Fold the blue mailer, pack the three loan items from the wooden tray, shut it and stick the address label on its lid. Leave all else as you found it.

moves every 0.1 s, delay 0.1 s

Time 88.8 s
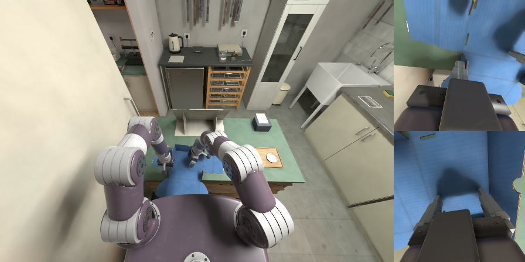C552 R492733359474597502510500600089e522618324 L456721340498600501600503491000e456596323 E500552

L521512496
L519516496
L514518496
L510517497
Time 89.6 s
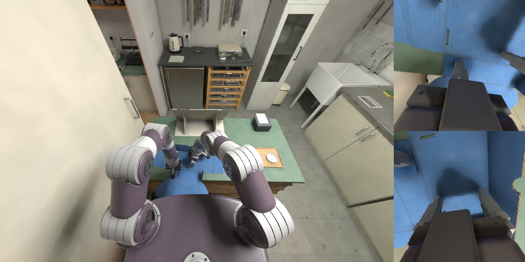C552 R492733359474597502510500600089e522618324 L466729337498600500599503490000e465605322 E500552

L492455500
L488457501500502500540
L488473503499514500540
L489491504499528500540
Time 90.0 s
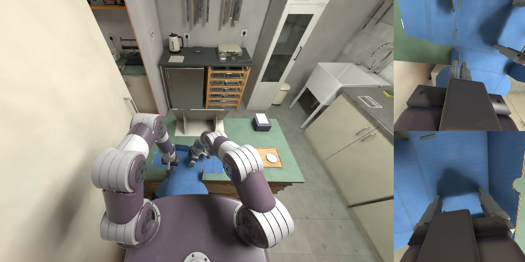C552 R492733359474597502510500600089e522618324 L462712338498600501599502487025e462589320 E500552

L491499504499535500540
L492500504499536500535
L494499503499535500500
L496500502500535500500
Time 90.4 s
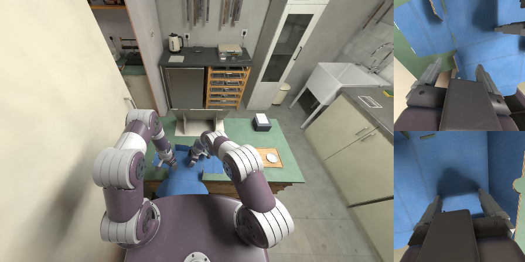C552 R492733359474597502510500600089e522618324 L458712340499600501581501441084e458587322 E500552

L497500500500536500500
L497500499500536500500
L498500498500536500500
L500500497500536500500
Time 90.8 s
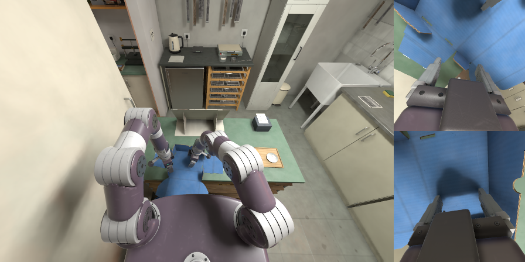C552 R492733359474597502510500600089e522618324 L457712340500600501541501409084e456587324 E500552

L500499495499534500500
L500499494499531500500
L500500496500521500500
L501500498500509500500
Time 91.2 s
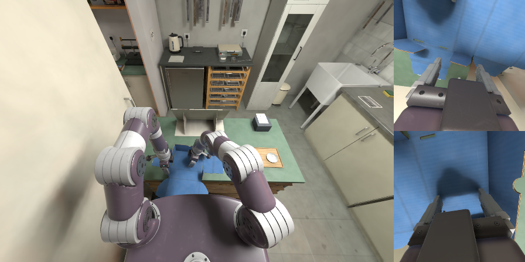C552 R492733359474597502510500600089e522618324 L456712338500600500495500400084e456587324 E500552

L501499499500502500500
hold
hold
hold
R500504500 L500520498496500500500
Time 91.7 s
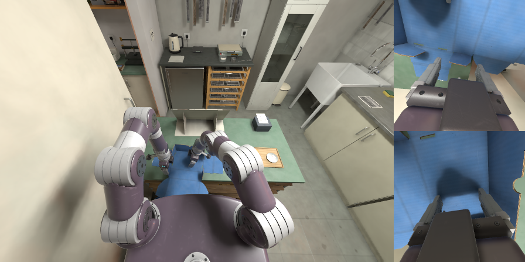C552 R492733359474597502510500600089e522618324 L456712338500600500491500400084e456587324 E500552

R500505500 L501536498493500501500
L501529502
L501510507
L501497509
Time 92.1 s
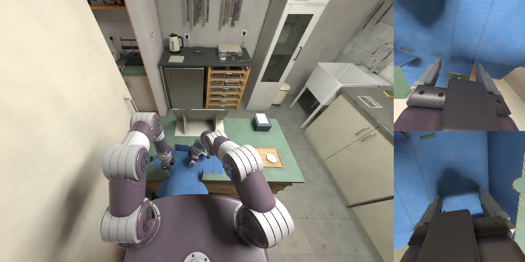C552 R492733359475597502510500600089e522618324 L457722338499600493491493401084e456597328 E500552

L502493509502500500500
L502491512
L502490513502500500500
L501491514502500499500
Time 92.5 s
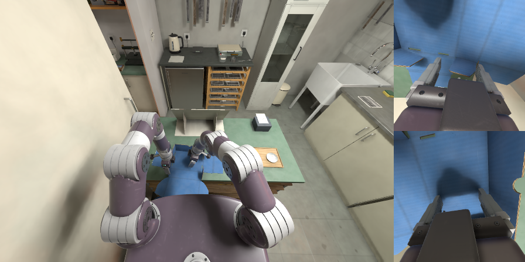C552 R492733359475597502510500600089e522619324 L457720343499600495491495401085e457596329 E500552

L501492514502500499500
R500505499 L501494514503500500500
L502495512
L502498508
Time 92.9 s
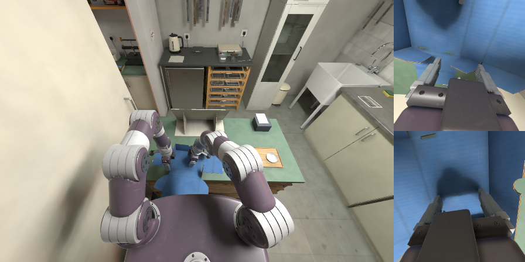C552 R492733359475597502510500599088e522618324 L457717347500600497491497400085e457593328 E500552

hold
hold
hold
L501498511503502499500
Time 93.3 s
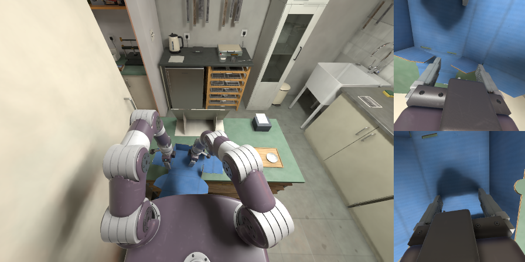C552 R492733360475597502510500599088e522619324 L458717349500600497491497400086e457593329 E500552

L503497519504503499500
L504496522506502499500
L503496521507501499500
L503499521509500499500
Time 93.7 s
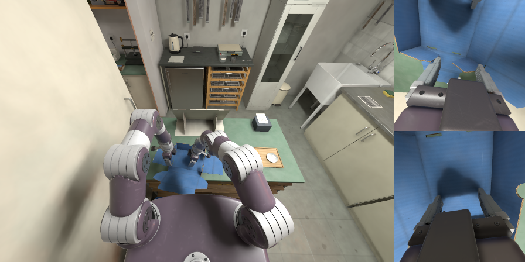C552 R492733360475597502510500599087e522619324 L459715355501600501488501401086e457593329 E500552

L503501521509500499500
L502504519509500499500
L502505516508500499497
L501507511
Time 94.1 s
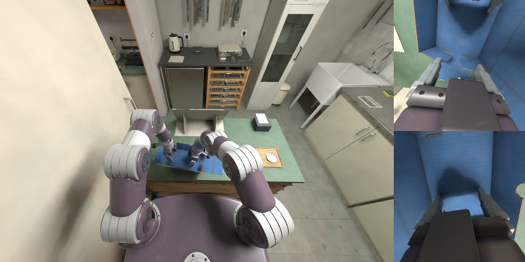C552 R492733360474597502510500599087e522619324 L459714363501599512488512401084e457593329 E500552

L502507508
L501508504497500500500
L501508501493500500500
L500509498491500501500
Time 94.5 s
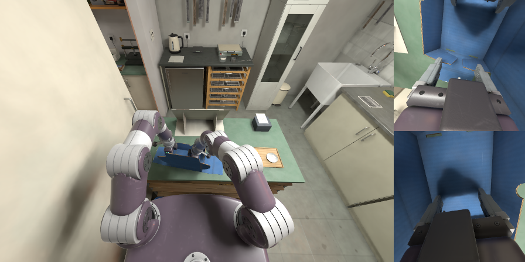C552 R492733360474597502510500600087e522619324 L460716366501600509488510401081e457595330 E500552

L500509497491500501500
L500508498494500501500
hold
hold
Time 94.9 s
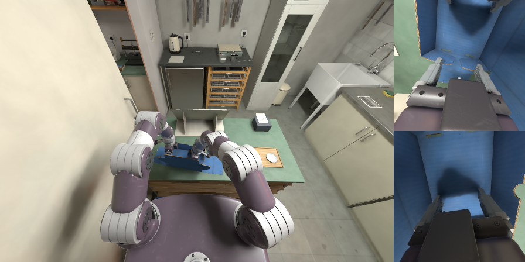C552 R492733360474597503510500600087e522619325 L460716366500600500488499401080e458599333 E500552

L500508499499500500490
L499508498498500500479
L499506497
R501502497500500500460 L499504497
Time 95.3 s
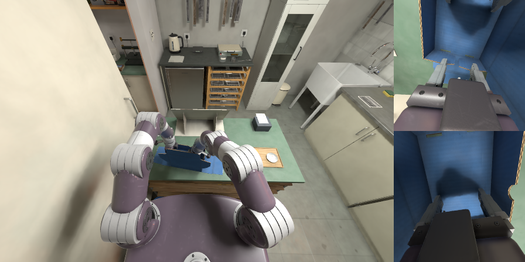C552 R492733360474597502510500600087e522619324 L459717365500600499488498401059e458599332 E500552

R504485498500500498460
R509465499500501496460
R513452503500502491460 L500504497
R519453503499504487464
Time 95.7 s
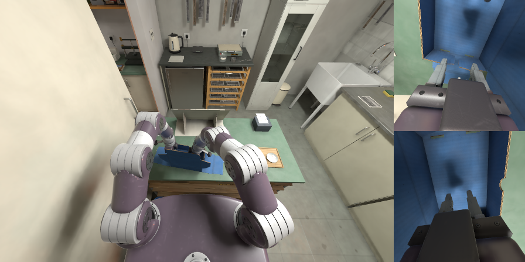C552 R494724359478598502511500599022e522611323 L459717365499600498488498401058e458599332 E500552

R529463504497511487500
R539474503497518488500
R547486501497524490500
R550494499497528493500
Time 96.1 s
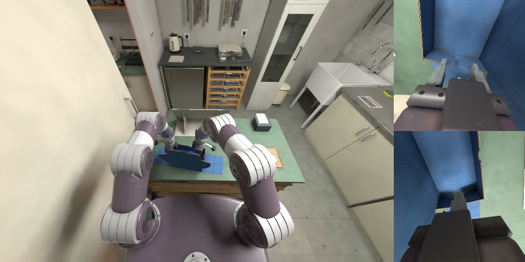C552 R507710361495600502529500596000e523595324 L459717365499600498488498401059e458599332 E500552

R547500498498533496500
R544502496499538498500
R540503495500540499500
R539505494500540499500
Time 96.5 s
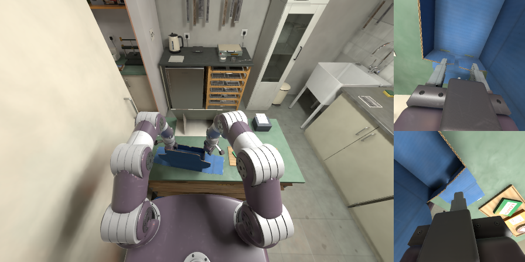C552 R525711360499600500571500571000e533592325 L459717364499600498488498401059e458599332 E500552

R541510491500539499500
R544515489500538499500
R545522486500537499500
R543529485500536499500
